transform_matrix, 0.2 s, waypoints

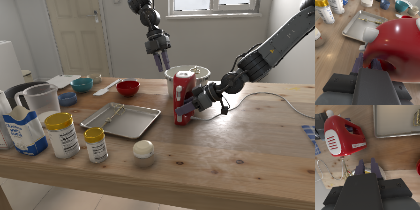R 284 -323 181, 18 33 -93, 9 -94 -32, 22. L 424 -205 74, 12 -83 -55, -99 -15 1, 27. Base. Camera 1111 22 454, -81 -38 -45, -40 92 -5
right matrix: 0.979 0.095 0.183 0.284 0.029 -0.943 0.331 -0.323 0.204 -0.319 -0.926 0.181; gripper: 0.022
left matrix: 0.090 -0.989 0.117 0.424 -0.544 -0.147 -0.826 -0.205 0.834 0.011 -0.551 0.074; gripper: 0.027
base: 0.000 0.000 0.000

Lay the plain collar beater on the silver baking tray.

right matrix: 0.975 0.116 0.191 0.263 0.032 -0.919 0.393 -0.276 0.221 -0.376 -0.900 0.191
left matrix: 0.085 -0.989 0.123 0.425 -0.549 -0.149 -0.823 -0.205 0.832 0.002 -0.555 0.073; gripper: 0.000
